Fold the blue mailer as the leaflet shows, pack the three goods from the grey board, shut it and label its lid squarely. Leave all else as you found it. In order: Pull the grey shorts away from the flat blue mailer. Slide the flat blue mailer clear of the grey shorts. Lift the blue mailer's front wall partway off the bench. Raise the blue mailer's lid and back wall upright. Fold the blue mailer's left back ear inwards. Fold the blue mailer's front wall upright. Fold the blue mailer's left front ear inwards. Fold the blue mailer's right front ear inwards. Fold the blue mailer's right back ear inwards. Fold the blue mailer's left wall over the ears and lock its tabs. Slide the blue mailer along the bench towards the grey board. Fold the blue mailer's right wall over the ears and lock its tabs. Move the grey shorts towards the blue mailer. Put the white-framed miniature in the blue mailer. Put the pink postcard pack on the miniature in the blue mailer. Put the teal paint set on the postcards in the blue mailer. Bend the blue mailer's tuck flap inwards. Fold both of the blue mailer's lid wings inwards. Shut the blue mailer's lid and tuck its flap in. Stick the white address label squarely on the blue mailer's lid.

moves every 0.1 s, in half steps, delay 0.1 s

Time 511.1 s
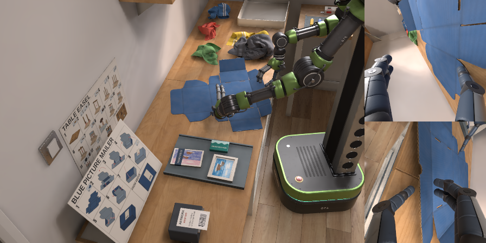C543 R586786621438566458431429491039t500470646i512525646m488525646e691711647 L517774577487530595468589467126t500575645i512426647m488426646e610708533

R537434482539458534500t500504500 L512502495507500514500
R517434473546450540500 L509502496507498514500
R495450462547448543500 L509504496507498514500
R469470449547448543500 L511504497507498514500
R451488439547448545500 L511504497506500516500
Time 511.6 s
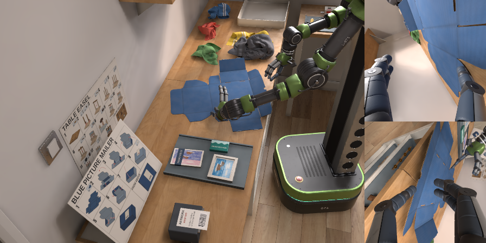C543 R593775617435563457454423456035t500473646i512526646m488525646e699705661 L519774576484524596459587471126t500575645i512426647m488426646e614710532

R440496434547448545500 L511502497506500516500
R435506430547450543500 L510502494508500516500
R427520430545452542500 L512502495509500515500
R416536432546452540500 L512504495507500514500
R405548433544452540500 L511504497507500514500
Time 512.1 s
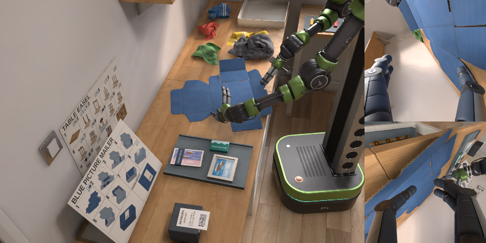C543 R580775604434558453498436423035t500474646i512526646m488525646e683711669 L520775575481517597450583476126t500575645i512426647m488426646e616711532

R417560444537460532500 L507502498505498512500
R447572464523474522500
R477574484
R495564497
R502544500 L504498501
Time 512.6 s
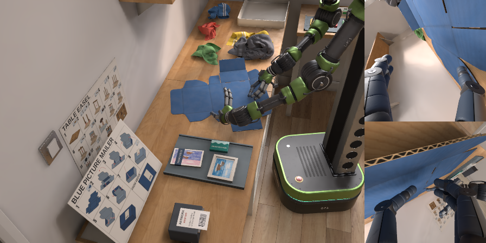C543 R566787594434556449530458414035t500474646i512526646m488525646e670717659 L521776575480513597445581478126t500575645i512426647m488426646e618712531

R504530501
Rt500495502
Rt500493502
Rt500491503
R509522498499500494500t500489503
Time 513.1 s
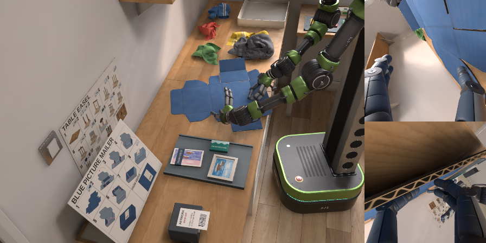C543 R565790595432554450531459414028t500480643i512526646m488525646e668717658 L522775575480513597445580478126t500575645i512426647m488426646e617712531

Rt500488504
Rt500487504
R506520499t500486504 L499498498499502498500
R504502501498502493500t500485504 L486492490494504484500
R501482502498504493500t500485504 L472486481485508468500
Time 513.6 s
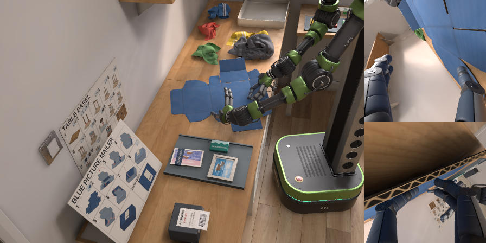C543 R565790594432554450531460414030t500478644i512526646m488525646e668717658 L522775575480513597445581478126t500575645i512426647m488426646e617712531

R501462506498508493500t500484504 L461482474478508455500
R505444514 L462482470475508453500
R534434529499506498500t500498500 L474484463480506464500
R567432545498504500500t500508498 L489488452
R589438555497504497500t500510498 L501494445
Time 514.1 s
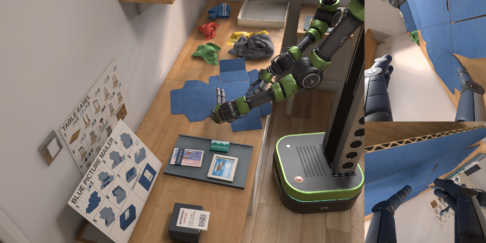C543 R566782596432556452527458413045t500463648i512526646m488525646e671716660 L515773570490529595466589470126t500575645i512426647m488426646e606706530

R591444557491508494500 L506496444
R572462551481518485500 L504498460
R550482541471528474500 L501500478
R533496535463534466500
R525502531460538463500
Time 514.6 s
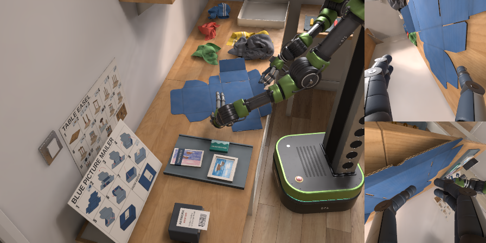C543 R581773606432557454516450415036t500473646i512526646m488525646e684710673 L515773561492531595468589468126t500575645i512426647m488426646e603704526

R525504533458538461500
R525502531458538461500
R527504533458540461500
R527502531460540463500
R525504533460540461500
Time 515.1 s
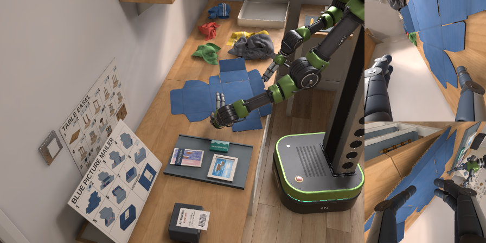C543 R586773613436562455478428434035t500473646i512526646m488525646e693708666 L515773561492531595468589468126t500575645i512426647m488426646e603704526

R525502531458538463500
R523502532458538463500
R523504530460538463500
R509514523464540462500
R495528513471542466500
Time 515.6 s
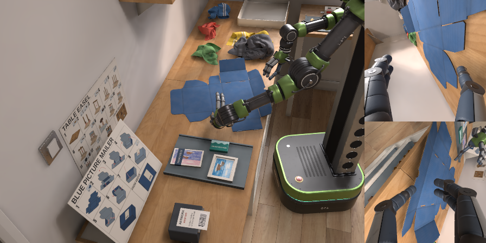C543 R591774619439565454447424464035t500473646i512526646m488525646e699707651 L515773561492531595468589468126t500575645i512426647m488426646e603704526

R475556502481542479500
R464576495489540493500
R452566492495528503500 L502498500
R448538495
R459512498
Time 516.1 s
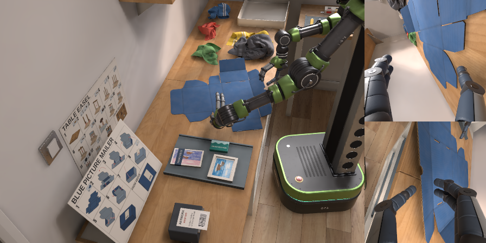C543 R587785621436567461429430496035t500473646i512526646m488525646e692711648 L515773561492531595468589468126t500575645i512426647m488426646e603704526

hold
hold
hold
hold
hold
hold
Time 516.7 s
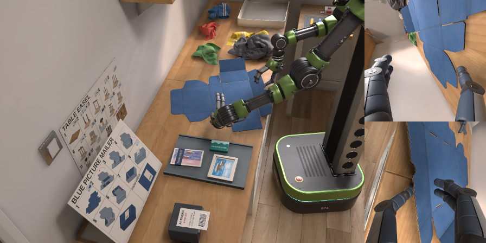C543 R581787621435566463430429498035t500473646i512526646m488525646e688713648 L515773561492531595468589468126t500575645i512426647m488426646e603704526

Rt500506499i500495500m500496500
hold
Rt500505500m500496500
Rt500499500i500496500m500496500
Ri500496500m500496500
Ri500496500m500496500
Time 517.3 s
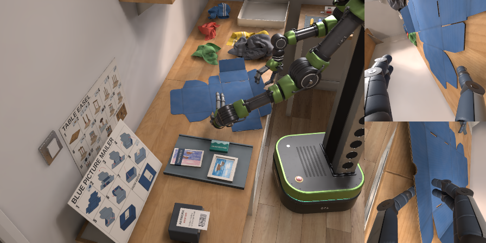C543 R581787620435566463430429497026t500478645i512520646m488521646e688713648 L515773561492531595468589468126t500575645i512426647m488426646e603704526

Ri500496500m500496500
Ri500496500m500496500
Ri500496500m500496500
Ri500495500m500496500
Ri500495500m500496500
